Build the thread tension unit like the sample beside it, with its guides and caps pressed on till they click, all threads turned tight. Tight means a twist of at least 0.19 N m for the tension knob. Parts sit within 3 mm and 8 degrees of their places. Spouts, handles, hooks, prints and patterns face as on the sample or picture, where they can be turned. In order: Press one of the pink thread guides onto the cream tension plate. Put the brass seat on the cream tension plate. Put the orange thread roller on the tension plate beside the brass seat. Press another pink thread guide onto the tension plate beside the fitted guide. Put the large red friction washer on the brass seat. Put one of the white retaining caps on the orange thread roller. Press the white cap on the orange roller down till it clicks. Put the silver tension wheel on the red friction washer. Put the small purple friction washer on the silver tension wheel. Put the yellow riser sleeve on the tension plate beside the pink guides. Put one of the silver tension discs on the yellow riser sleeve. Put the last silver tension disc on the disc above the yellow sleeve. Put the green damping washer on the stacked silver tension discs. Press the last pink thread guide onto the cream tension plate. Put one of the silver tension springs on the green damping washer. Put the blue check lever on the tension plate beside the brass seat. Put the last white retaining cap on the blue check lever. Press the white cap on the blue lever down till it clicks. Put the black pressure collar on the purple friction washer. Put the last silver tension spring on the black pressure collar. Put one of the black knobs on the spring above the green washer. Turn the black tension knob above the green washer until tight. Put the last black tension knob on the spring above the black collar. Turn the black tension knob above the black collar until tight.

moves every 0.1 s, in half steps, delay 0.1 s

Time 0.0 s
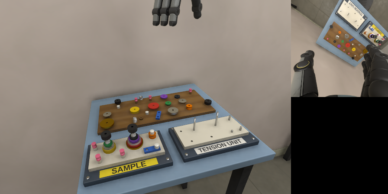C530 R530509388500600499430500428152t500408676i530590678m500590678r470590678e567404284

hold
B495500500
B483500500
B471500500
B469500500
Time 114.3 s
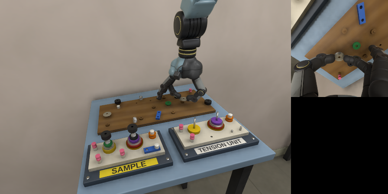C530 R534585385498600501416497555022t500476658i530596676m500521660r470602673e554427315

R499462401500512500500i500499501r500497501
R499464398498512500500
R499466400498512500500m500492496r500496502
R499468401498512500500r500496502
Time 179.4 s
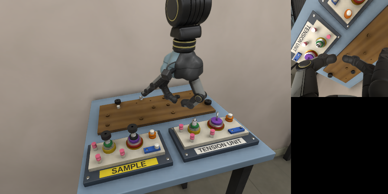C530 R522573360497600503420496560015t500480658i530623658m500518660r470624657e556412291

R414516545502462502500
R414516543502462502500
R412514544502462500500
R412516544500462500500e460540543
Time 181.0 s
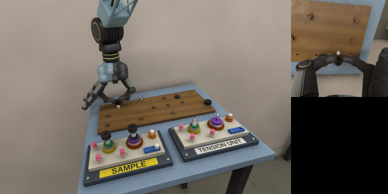C530 R465585388495600499403495478015t500480658i530623658m500518660r470624657e531444323

hold
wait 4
R502510500
R504518500
R504524500
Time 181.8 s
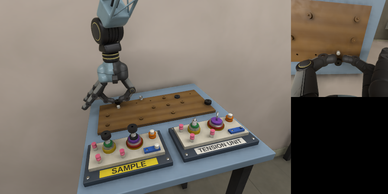C530 R465586388495600499403495478015t500480658i530623658m500518660r470624657e531444323

R502522500
R500516500
R500508502
R500502500
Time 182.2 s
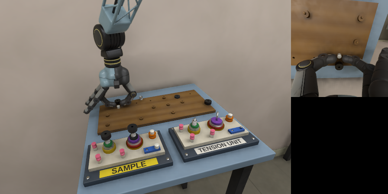C530 R466590388495600499403495478015t500480658i530623658m500518660r470624657e530447324

hold
Rt500502500m500498500
Rt500505500m500494500
hold
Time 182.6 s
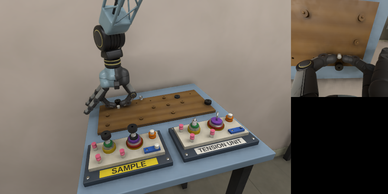C530 R466591388495600499403495478013t500481658i530623658m500517660r470624657e530447324

Rt500504500m500494499
Rt500504500m500494499
Rt500500499i500501499m500497498
Rt500501498i500497502m500495497r500496503
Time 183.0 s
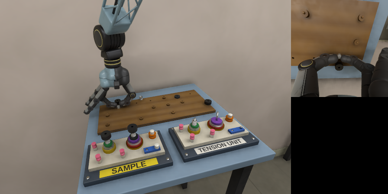C530 R466590388495600499403495478006t500484659i530623658m500513661r470624657e530447324

Ri500495504r500494505
Rt500503498i500495504m500495497r500493506
Ri500498502m500495498r500497502
hold
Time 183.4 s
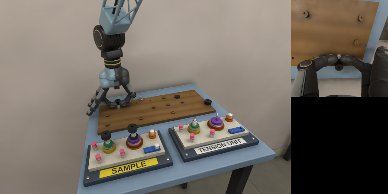C530 R466591388495600499403495478006t500483658i530614666m500512660r470615665e530447324

Ri500500499r500499501
R500496500i500499500r500495503
R502492500i500498501
R510484497500498500500i500493504r500497502
